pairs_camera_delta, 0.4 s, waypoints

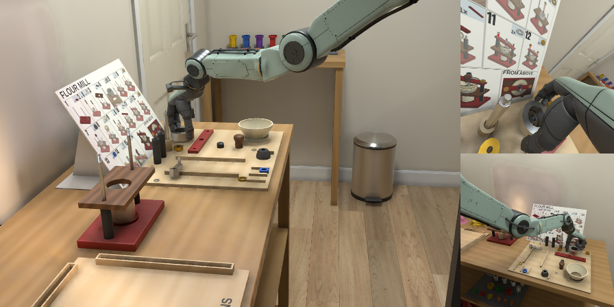R -154 -75 1705, 4 93 36, -49 -30 82, 86, tips 20 4 149, 31 109 150, 8 109 150, -13 48 79. Base. Camera 582, -3 -93 -36

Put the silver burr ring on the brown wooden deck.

position x=+0 y=+5 z=+2 rotation rx=+0.1 ry=+0.0 rz=+0.1 grip=-5 thumb thumb_x=+0 thumb_y=+3 thumb_z=+0 index index_x=+0 index_y=-4 index_z=+0 middle middle_x=+0 middle_y=-3 middle_z=+0 ring ring_x=+0 ring_y=+1 ring_z=+0 | base forward=+0 left=+0 turn_left=+0.0
